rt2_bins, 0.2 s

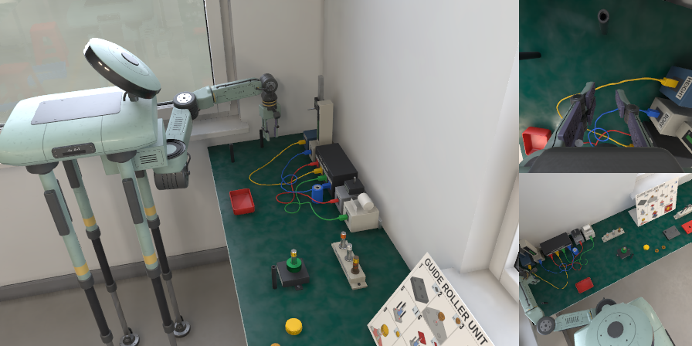R 668 391 126, 0 -1 -100, 98 22 0, 34. Base. Camera 325 -1430 1175, 12 82 -56, 98 -19 -6

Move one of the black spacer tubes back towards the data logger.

0 118 162 130 128 128 132 183 128 128 128
